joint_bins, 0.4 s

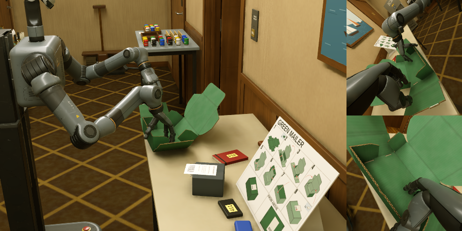R joints 27 24 -38 103 29 -92 26, 524 -80 840, -33 -15 -93, 86 36 -36, 96, tips 18 -10 122, 29 106 124, 6 107 124, -18 107 121. L joints 16 45 -11 120 69 -79 -39, 533 191 950, 21 2 -98, -27 96 -4, 31, tips 17 -23 124, 26 -70 125, 6 -71 124, -15 -71 121. Torso joints 662. Base. Camera 376 -1782 1605, 12 93 -36, 99 -14 -2

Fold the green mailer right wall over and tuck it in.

128 128 128 127 128 128 128 255 128 128 128 128 128 128 128 128 128 128 128 128 172 104 88 77 116 140 94 86 128 130 128 128 126 128 128 128 128 128 128 128 129 128 128 128
